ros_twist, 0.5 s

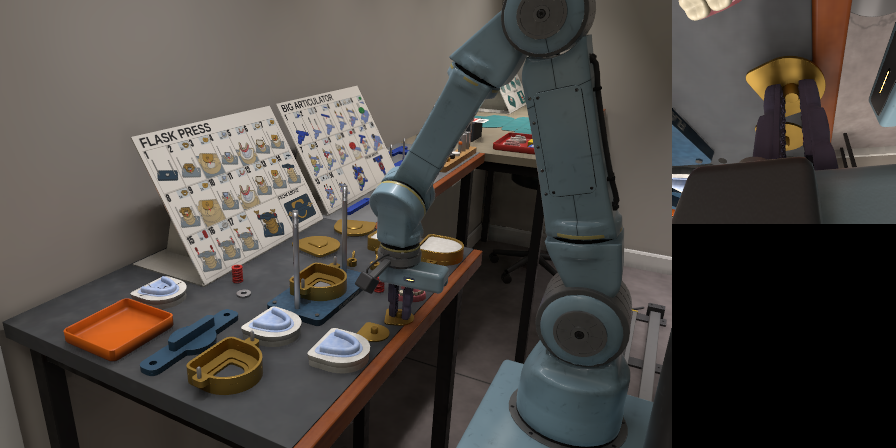R 341 10 16, 0 0 -100, -100 -9 0, 11. Camera 4 786 483, 47 -81 -35, -86 -51 0

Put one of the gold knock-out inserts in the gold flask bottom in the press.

twist: {linear: {x: 0.042, y: -0.002, z: 0.147}, angular: {x: 0.00, y: 0.00, z: 0.00}}
gripper: {position: 0.000}
